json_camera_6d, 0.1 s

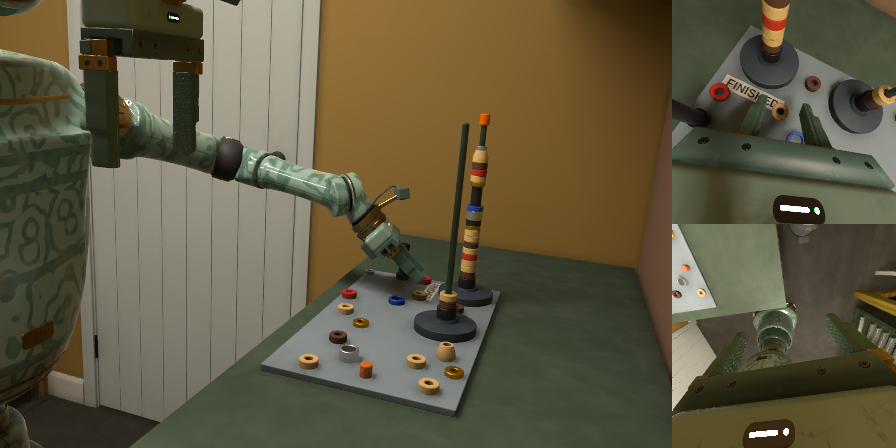R -163 -69 533, -6 97 24, -28 21 -94, 110. L 158 94 1190, 69 72 8, -11 22 -97, 46. Base. Camera 428, 6 -97 -24
{"right": {"position": [-0.163, -0.069, 0.533], "rotation": [0.959, 0.119, -0.258, -0.279, 0.211, -0.937], "gripper": 0.110}, "left": {"position": [0.158, 0.094, 1.190], "rotation": [0.717, -0.656, -0.234, -0.115, 0.220, -0.969], "gripper": 0.046}, "base": [0.000, 0.000, 0.000]}

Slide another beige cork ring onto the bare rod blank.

{"right": {"position": [-0.163, -0.069, 0.533], "rotation": [0.959, 0.118, -0.258, -0.279, 0.211, -0.937], "gripper": 0.110}, "left": {"position": [0.162, 0.110, 1.192], "rotation": [0.718, -0.656, -0.234, -0.115, 0.220, -0.969], "gripper": 0.046}, "base": [0.000, 0.000, 0.000]}
